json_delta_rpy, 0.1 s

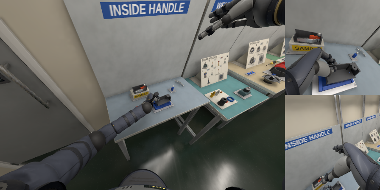R 489 -190 588, 56 59 -59, 82 -51 26, 96, tips 15 -12 123, 21 106 124, 4 106 125, -13 107 122, -28 104 102. L 645 -111 78, 37 -73 -58, -88 -47 2, 0, tips 15 -40 124, 24 -53 126, 6 -54 125, -10 -43 56, -22 -42 51. Base. Head 1 46. Camera 130 2 652, 69 2 -72, 2 -100 0

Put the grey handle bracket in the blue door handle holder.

{"left": {"position": {"x": -1.6, "y": 3.1, "z": -4.6}, "rotation": {"roll": -1.9, "pitch": -0.1, "yaw": -0.6}}}
